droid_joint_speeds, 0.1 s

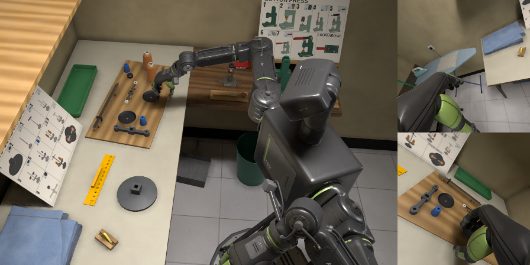R joints 94 118 -106 99 70 -43 25, 265 -668 151, -1 -1 -100, 82 -58 0, 40, tips 15 19 124, 21 74 125, 4 74 125, -12 75 122, -28 77 109. L joints 125 70 -75 129 98 -100 60, 339 256 448, 0 -1 -100, -100 0 0, 96, tips 15 12 123, 21 -106 124, 4 -106 125, -13 -107 122, -28 -104 102. Torso joints 466. Base. Camera 566 542 1311, -24 -61 -75, -94 34 2

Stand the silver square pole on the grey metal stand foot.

[0.00, 0.00, 0.01, 0.02, -0.02, -0.02, 0.03, 0.59, 0.000, 0.000, 0.000, 0.000, 0.000, 0.000, 0.000, 0.000, 0.000, 0.000, 0.000, 0.000, 0.000, 0.000, 0.000, -0.01, 0.02, 0.00, -0.01, -0.01, 0.01, -0.03, 0.00, 0.000, 0.000, 0.000, 0.000, 0.000, 0.000, 0.000, 0.000, 0.000, 0.000, 0.000, 0.000, 0.000, 0.000, 0.000, 0.000, -0.107, -0.236, 0.46]
